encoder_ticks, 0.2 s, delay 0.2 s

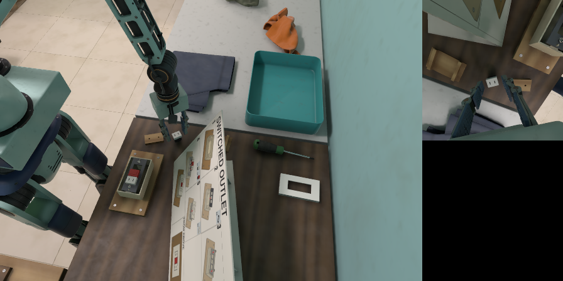R joints -36 46 -10 119 27 16 -125, 392 183 845, 1 0 -100, -79 -61 0, 50. Torso joints 455. Base. Camera 611 -326 1601, -11 54 -83, 98 18 -1
1642,2577,1934,3407,2353,2229,625,50,455,0,0,2048

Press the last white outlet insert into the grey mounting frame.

1642,2576,1934,3407,2353,2229,625,18,455,0,0,2048
